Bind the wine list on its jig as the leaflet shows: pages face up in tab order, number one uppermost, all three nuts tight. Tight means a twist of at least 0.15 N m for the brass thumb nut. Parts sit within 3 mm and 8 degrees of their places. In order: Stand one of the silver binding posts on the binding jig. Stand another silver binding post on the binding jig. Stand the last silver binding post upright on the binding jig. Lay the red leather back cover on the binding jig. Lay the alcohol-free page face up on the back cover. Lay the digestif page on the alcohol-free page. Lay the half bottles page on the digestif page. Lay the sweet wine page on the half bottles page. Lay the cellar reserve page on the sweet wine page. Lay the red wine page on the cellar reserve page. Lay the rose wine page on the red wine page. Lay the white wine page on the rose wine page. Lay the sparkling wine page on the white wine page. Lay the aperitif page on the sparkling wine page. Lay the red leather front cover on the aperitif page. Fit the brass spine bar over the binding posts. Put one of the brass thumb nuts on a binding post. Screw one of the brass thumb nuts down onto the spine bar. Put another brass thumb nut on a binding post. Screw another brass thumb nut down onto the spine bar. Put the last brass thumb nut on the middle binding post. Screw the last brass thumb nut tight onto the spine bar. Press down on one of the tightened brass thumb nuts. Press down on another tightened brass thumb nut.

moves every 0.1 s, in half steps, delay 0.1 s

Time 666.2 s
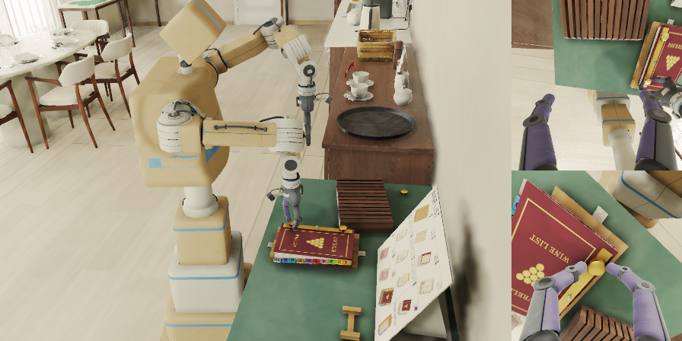C529 R517734581500600500452500588029t500477646i500522646e511633537 L535677634500600500496500400126t500575646i500426647e510598680

R498496500500388500500
R498496500500386500500
R498496500502386500500
R498498498500388500500e501490508
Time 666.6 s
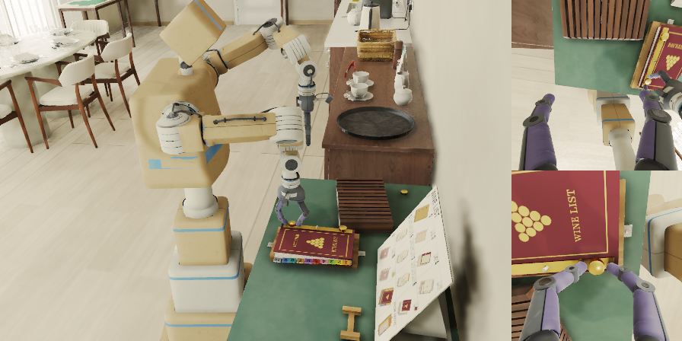C529 R517734581500600500403500524029t500477646i500522646e511628541 L535676634500600500496500400126t500575646i500426647e510598680

R498498498500388500500
R498498500500388500500e500502502
R498498500500388500500e500508498
R498498500500388500500e502502500
